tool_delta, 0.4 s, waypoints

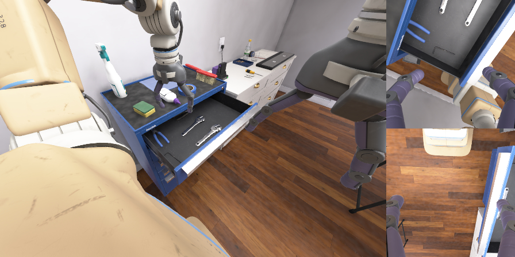R 163 171 127, 0 100 0, -70 0 72, 126, tips 0 -74 146, 0 74 147. L -63 256 364, 2 100 6, 97 0 -26, 83, tips 0 53 148, 0 -46 148. Camera 551, 0 71 71, 100 0 0

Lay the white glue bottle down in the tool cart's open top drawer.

R500500500 L631425532504510449516t500505498i500488498
